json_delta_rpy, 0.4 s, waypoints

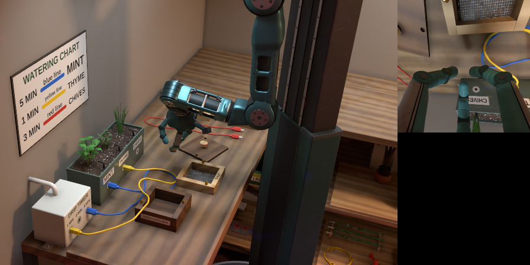R 228 -219 91, 13 -27 -95, 97 23 6, 24, tips 0 -21 153, 17 10 152, -18 10 152. Base. Camera 838 1218 1042, -38 -78 -50, -91 41 6

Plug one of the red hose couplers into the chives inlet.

{"arm": {"position": {"x": -86.1, "y": -37.7, "z": -1.9}, "rotation": {"roll": 0.2, "pitch": -6.8, "yaw": -27.2}, "grip": 0.17, "thumb": {"thumb_x": 0.0, "thumb_y": 0.6, "thumb_z": 0.0}, "index": {"index_x": -0.4, "index_y": -0.2, "index_z": 0.0}, "middle": {"middle_x": -0.2, "middle_y": -0.1, "middle_z": 0.0}}, "base": {"forward": 0.1, "left": 0.0, "turn_left": 0.0}}
